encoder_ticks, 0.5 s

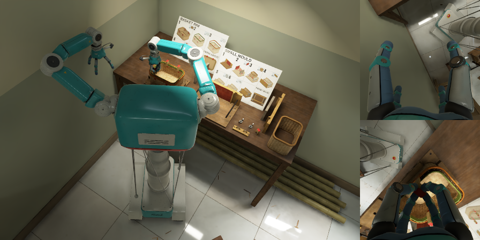R joints 105 13 -87 60 107 -82 98, 492 48 166, 0 0 -100, 85 -53 0, 15, tips 0 -15 122, 12 0 122, 0 14 122, -11 0 123. L joints -28 129 48 110 -53 87 -63, 350 362 314, 0 0 -100, -18 -98 0, 126, tips 0 73 123, 73 0 123, 0 -73 123, -73 0 123. Torso joints 417. Base. Camera -894 -59 1461, 60 -4 -80, 1 -100 6
3241,2198,1058,2735,3266,1112,3160,15,0,-15,122,12,0,122,0,14,122,-11,0,123,1726,3516,2597,3303,1448,3043,1330,126,0,73,123,73,0,123,0,-73,123,-73,0,123,417,0,0,2048

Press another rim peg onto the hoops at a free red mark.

3236,2197,1055,2737,3264,1113,3163,0,0,13,102,-24,1,92,1,-24,88,26,1,89,1726,3516,2597,3303,1448,3043,1330,126,0,73,123,73,0,123,0,-73,123,-73,0,123,417,0,0,2048
